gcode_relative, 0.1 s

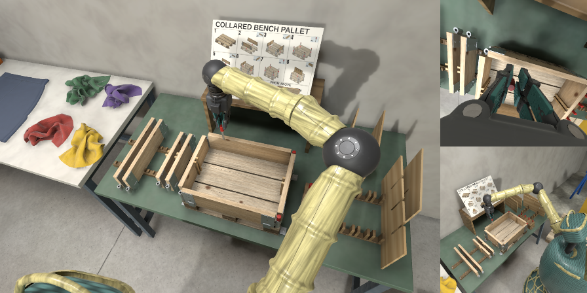R 795 -176 284, -1 0 -100, -33 -94 1, 13. Base. Camera 87 -257 1062, 60 9 -79, 1 -99 -11

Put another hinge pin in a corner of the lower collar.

G91 G1 X10.8 Y14.4 Z-0.9 A0.0 B0.0 C0.0 S0.0
